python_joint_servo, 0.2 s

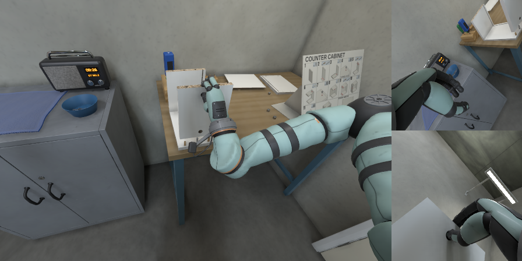R joints 93 65 -94 132 3 -122 152, 548 -144 239, 99 2 -11, 11 -1 99, 8, tips 13 29 104, 16 48 104, 4 51 105. L joints 91 112 -41 118 140 -95 53, 405 332 302, 0 0 -100, -97 25 0, 18, tips 13 -24 104, 20 -55 105, 5 -55 105. Torso joints 195. Base. Head -14 32. Camera 178 -20 440, 71 -21 -68, -24 -97 5
right.servo_j([1.630, 1.133, -1.642, 2.308, 0.058, -2.124, 2.653])
right.gripper.move(0.008)
right.move_thumb(0.013, 0.029, 0.104)
right.move_index(0.016, 0.048, 0.104)
right.move_middle(0.004, 0.051, 0.105)
left.servo_j([1.582, 1.958, -0.715, 2.060, 2.449, -1.662, 0.923])
left.gripper.move(0.018)
left.move_thumb(0.013, -0.024, 0.104)
left.move_index(0.020, -0.055, 0.105)
left.move_middle(0.005, -0.055, 0.105)
torso.move(0.195)
base.move(0.000, 0.000, 0.000)
head.move(-0.245, 0.563)

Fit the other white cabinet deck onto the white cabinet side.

right.servo_j([1.621, 1.116, -1.656, 2.298, 0.015, -2.121, 2.661])
right.gripper.move(0.000)
right.move_thumb(0.013, 0.055, 0.091)
right.move_index(0.017, 0.035, 0.098)
right.move_middle(0.004, 0.042, 0.101)
left.servo_j([1.582, 1.960, -0.715, 2.061, 2.450, -1.660, 0.921])
left.move_middle(0.006, -0.055, 0.105)
